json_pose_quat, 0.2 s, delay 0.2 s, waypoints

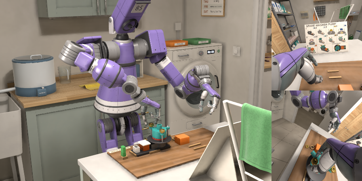R 390 -66 130, 0 0 -100, 20 98 0, 18, tips 15 24 125, 16 70 126, 6 44 74, -10 40 66. L 483 193 163, 11 -46 -88, -97 -25 1, 23, tips 15 -20 125, 15 -73 126, 7 -43 74, -10 -40 66. Base. Camera 1665 -889 665, -84 49 -24, 51 86 -3
{"right": {"position": [0.390, -0.066, 0.130], "rotation": [0.002, 0.101, 0.995, -0.001], "gripper": 0.018, "thumb": [0.015, 0.024, 0.125], "index": [0.016, 0.070, 0.126], "middle": [0.006, 0.044, 0.074], "ring": [-0.010, 0.040, 0.066]}, "left": {"position": [0.483, 0.193, 0.163], "rotation": [0.151, 0.767, -0.594, 0.190], "gripper": 0.023, "thumb": [0.015, -0.020, 0.125], "index": [0.015, -0.073, 0.126], "middle": [0.007, -0.043, 0.074], "ring": [-0.010, -0.040, 0.066]}, "base": [0.000, 0.000, 0.000]}

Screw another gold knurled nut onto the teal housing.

{"right": {"position": [0.390, -0.067, 0.129], "rotation": [0.002, -0.139, 0.990, -0.002], "index": [0.015, 0.070, 0.125], "middle": [0.006, 0.044, 0.075]}, "left": {"position": [0.483, 0.192, 0.164], "rotation": [0.151, 0.765, -0.597, 0.190], "gripper": 0.024, "index": [0.015, -0.073, 0.125], "ring": [-0.010, -0.040, 0.065]}}
